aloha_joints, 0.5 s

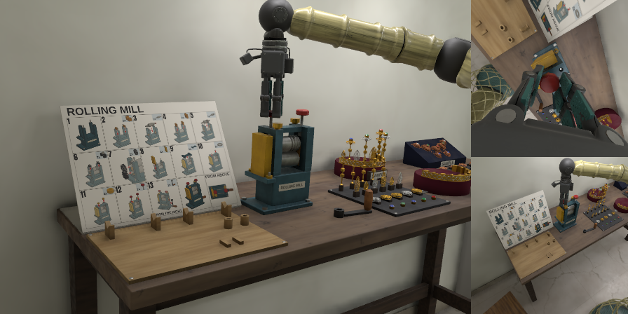R joints 114 59 80 91 102 100 -161, 764 -439 254, 0 0 -100, 21 -98 0, 33. Torso joints 543. Base. Camera 369 740 400, 37 -90 -22, -92 -39 4
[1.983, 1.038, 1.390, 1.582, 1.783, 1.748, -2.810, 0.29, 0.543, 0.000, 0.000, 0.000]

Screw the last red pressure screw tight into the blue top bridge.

[2.015, 1.036, 1.344, 1.583, 1.801, 1.727, -2.201, 0.01, 0.543, 0.000, 0.000, 0.000]
